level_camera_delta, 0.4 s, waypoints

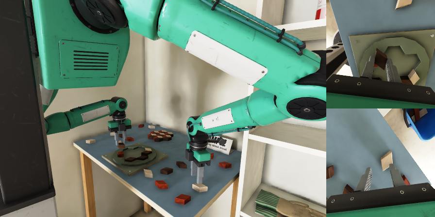R 131 403 622, 0 100 1, 26 1 -97, 42. L -226 375 891, 1 100 0, 86 -1 52, 28. Camera 452, 0 21 98, 100 0 0

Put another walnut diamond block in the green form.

R508502491500502500500 L519503466500443501472
